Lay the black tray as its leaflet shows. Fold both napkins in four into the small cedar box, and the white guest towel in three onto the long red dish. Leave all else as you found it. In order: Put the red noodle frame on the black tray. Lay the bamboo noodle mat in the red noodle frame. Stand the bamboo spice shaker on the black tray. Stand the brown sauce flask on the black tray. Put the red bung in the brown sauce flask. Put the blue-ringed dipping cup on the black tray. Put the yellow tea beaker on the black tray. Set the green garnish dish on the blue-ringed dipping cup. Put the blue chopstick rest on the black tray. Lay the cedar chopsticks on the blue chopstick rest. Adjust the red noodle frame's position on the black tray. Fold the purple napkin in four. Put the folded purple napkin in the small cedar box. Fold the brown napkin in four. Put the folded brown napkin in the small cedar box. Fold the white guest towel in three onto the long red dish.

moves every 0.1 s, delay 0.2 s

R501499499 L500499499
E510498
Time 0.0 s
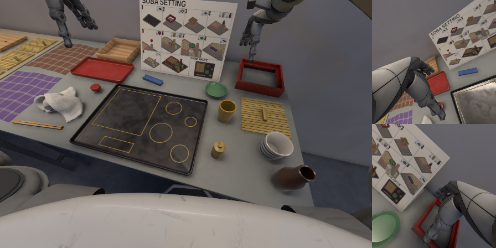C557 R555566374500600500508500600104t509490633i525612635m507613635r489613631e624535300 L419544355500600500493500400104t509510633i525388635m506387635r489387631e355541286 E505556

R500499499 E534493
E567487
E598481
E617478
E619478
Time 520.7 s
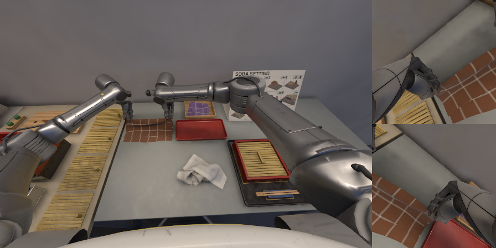C551 R470643376503590456495544590000t517544633i525556636m506555635r489551631e548568332 L413643373502590456505456410000t517457634i525442635m507442635r489447632e376591291 E497550

R500506503t501512496 L501506504t501489496
R500507504t501512496 L501507504501500500500t501489496
R501508504t501512496 L501507504t501489496
R502508504t501512496 L500507504t501489496
R501507503501501500500t501512495 L501506504t501489496
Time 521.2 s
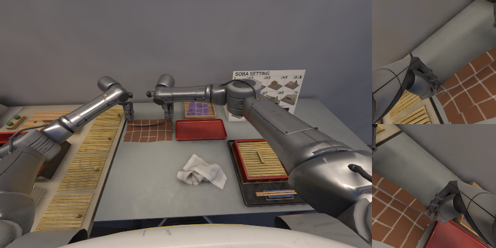C551 R469647379503590456494544589000t517544634i525556636m506555635r489551631e546570331 L413647375502590456505456410000t517457634i525442635m507442635r489447632e378592292 E497550

R500506503t501512495 L501506503t501489496
R501505502t501512496 L501505502t501489496
R501503501t501512496 L501503501t501489496
R501501500t501512496 L501501500t501489496
R501500499500500500500t501512496 Lt501489496
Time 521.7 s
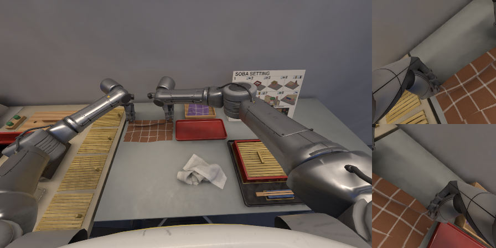C551 R469651381502590456495544590000t517544634i525556636m506555635r489551631e543573330 L413651378502590456505456410000t517457634i525442635m507442635r489447632e380593294 E497550

Rt501512496 Lt501489496
Rt501512496 Lt501489496
Rt501512496 Lt501489496
R501497499t500506497i498495498m500501499r500505501 L501497499t500494498i499503499m499499500r500496500
R502496499500499500500t498493500i500509500m501512501r500516502 L501496500500499499500t498507500i500491500m500489501r500488501
R502495499t497481501i500520500m500518501r500528502 L501495501t497518501i500481500m500482501r500477500
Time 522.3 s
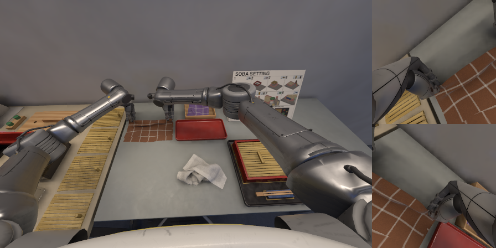C551 R469651381503590456495544590000t517544634i525557636m506556635r489551631e542573330 L413651378502590457505456410000t517457634i525442635m507442635r489447632e380594294 E497550

R501494500t497479501i500520500m500516500r500520500 L501494501500500500500t497520501i500481500m500484500r500483500
R501493501i500513500m500512500r500511498 L501493500m500490500r500490499
R501492500501500500500t499495500 L501492500i500496500r500494499
R501491499502500500500 L501491499502500500500
R502491499503500501500e503495502 L501491498503500500500t500501500
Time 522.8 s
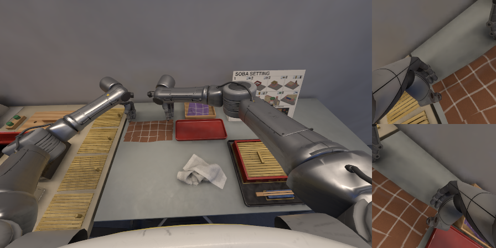C551 R469649382503590456495544590038t514523634i525578636m506577635r489578632e542572330 L413649379503590456505456410038t514476634i524422635m507422635r489424632e380593294 E497550

R502491498e502494502 L500492498502500501500
R501491498502500500500 L500491499502500501500
R501492499502500500500 L501492499502500500500
R501493499502500500500 L501493498502500500500
R501494498502500500500 L501493498502500500500
